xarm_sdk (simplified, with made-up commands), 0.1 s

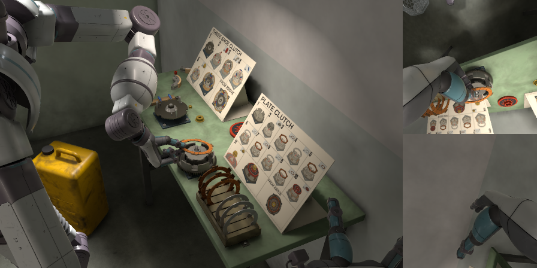R 700 -599 1232, 66 74 11, 74 -62 -24, 119, tips 21 -14 152, 30 130 154, 6 130 155. L 483 55 944, 94 25 -24, 17 26 95, 0, tips 24 -48 153, 25 -66 154, 9 -56 78. Camera 264 -1004 1827, 21 77 -61, 96 -26 0
right.set_servo_cartesian([699.7, -599.0, 1231.7, -65.9, -74.7, -64.8])
right.set_gripper_position(850)
right.move_thumb(21.3, -13.6, 151.9)
right.move_index(29.9, 129.6, 153.6)
right.move_middle(5.8, 130.3, 154.5)
left.set_servo_cartesian([482.5, 55.3, 943.6, 104.1, 11.7, 107.8])
left.set_gripper_position(0)
left.move_thumb(23.5, -48.4, 152.7)
left.move_index(25.2, -66.2, 154.4)
left.move_middle(8.5, -55.9, 78.3)

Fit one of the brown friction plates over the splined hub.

right.set_servo_cartesian([700.1, -599.2, 1231.5, -65.8, -74.7, -64.9])
right.move_thumb(21.2, -13.5, 151.9)
left.set_servo_cartesian([483.3, 54.2, 928.9, 103.2, 10.8, 107.6])
left.move_thumb(29.1, -63.6, 147.5)
left.move_index(27.0, -54.2, 149.9)
left.move_middle(8.5, -56.0, 78.6)
